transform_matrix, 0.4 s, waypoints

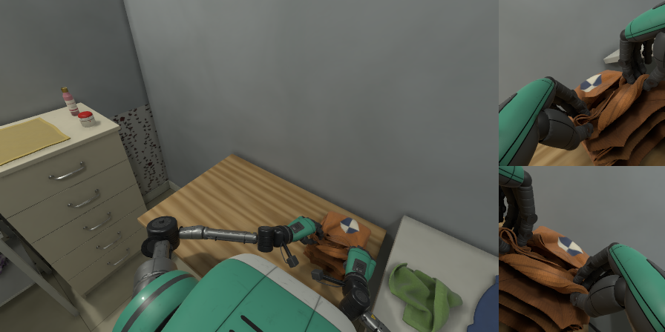R 598 -56 87, 56 12 -82, 82 9 57, 11, tips 15 33 125, 21 59 126, 4 59 125, -12 60 121, -27 61 109. L 594 65 89, 49 -35 -80, -76 27 -59, 7, tips 16 -37 124, 21 -59 125, 4 -59 125, -13 -58 121, -28 -59 110. Base. Camera 48 -37 812, 62 47 -63, 62 -79 3
right matrix: -0.146 0.816 0.559 0.598 0.988 0.091 0.125 -0.056 0.051 0.570 -0.820 0.087; gripper: 0.011; thumb: 0.015 0.033 0.125; index: 0.021 0.059 0.126; middle: 0.004 0.059 0.125; ring: -0.012 0.060 0.121; little: -0.027 0.061 0.109
left matrix: -0.419 -0.763 0.492 0.594 -0.898 0.267 -0.350 0.065 0.135 -0.589 -0.797 0.089; gripper: 0.007; thumb: 0.016 -0.037 0.124; index: 0.021 -0.059 0.125; middle: 0.004 -0.059 0.125; ring: -0.013 -0.058 0.121; little: -0.028 -0.059 0.110
base: 0.000 0.000 0.000

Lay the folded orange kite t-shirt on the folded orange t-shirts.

right matrix: -0.188 0.863 0.469 0.594 0.979 0.126 0.160 -0.055 0.079 0.489 -0.869 0.087; gripper: 0.020; thumb: 0.015 0.028 0.124; index: 0.021 0.066 0.125; middle: 0.004 0.065 0.125; ring: -0.012 0.065 0.122; little: -0.027 0.068 0.109
left matrix: -0.404 -0.820 0.405 0.590 -0.904 0.289 -0.317 0.065 0.143 -0.494 -0.858 0.090; gripper: 0.021; thumb: 0.015 -0.028 0.124; index: 0.021 -0.065 0.125; middle: 0.004 -0.065 0.125; ring: -0.013 -0.065 0.121; little: -0.028 -0.067 0.110
